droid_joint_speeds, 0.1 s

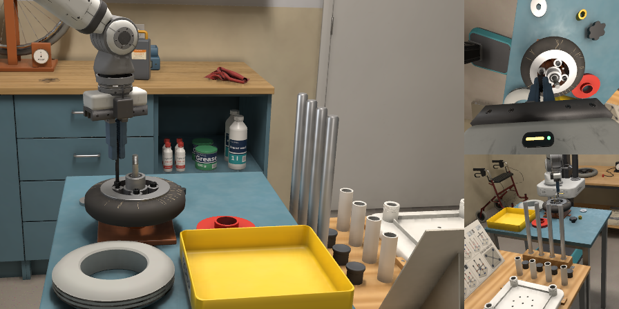R joints -27 22 103 0 54 94, 511 235 167, 0 0 -100, 92 39 0, 5. Torso joints 489. Base. Camera 511 -932 534, 18 94 -30, 98 -18 4

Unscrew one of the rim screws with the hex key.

[0.01, -0.02, 0.02, 0.00, 0.00, -2.05, 1.00, 0.000, 0.000, 0.000, 0.00]
